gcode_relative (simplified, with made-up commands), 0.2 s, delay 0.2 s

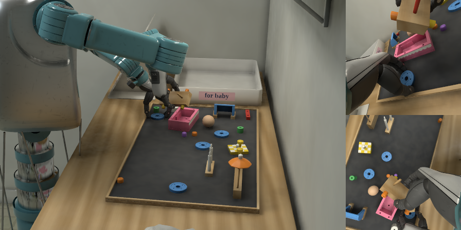R 465 -73 130, 68 30 -67, -49 -49 -72, 27, tips 14 18 124, 15 75 125, 6 45 63. L 456 62 24, 1 0 -100, -99 17 -1, 49, tips 14 -13 124, 24 -77 125, 6 -77 125. Base. Camera -245 -1753 791, 36 86 -37, 92 -38 1

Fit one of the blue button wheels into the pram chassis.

T1 G91 G1 X0.0 Y0.0 Z0.0 A0.0 B0.0 C0.0 S12.2
T2 G91 G1 X0.0 Y0.0 Z0.0 A0.0 B0.0 C0.0 S30.6
T2 M100 (thumb) 0.0 3.8 0.1
T2 M100 (index) -0.9 -2.6 0.1
T2 M100 (middle) 0.0 -1.8 0.2
